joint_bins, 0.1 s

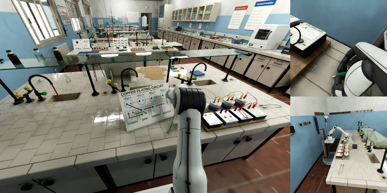R joints 17 39 86 -60 97 142, 545 -309 902, 11 -33 -94, -98 -17 -5, 4, tips 24 48 155, 25 83 158, 10 63 90, -14 61 80, -32 59 73. Torso joints 516. Base. Camera 28 139 1599, 80 -15 -59, -18 -98 0

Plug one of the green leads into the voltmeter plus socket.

128 128 128 128 128 128 13 129 129 127 128 128 128 128 127 130 128 128 130 128 127 130 128 128 128 128
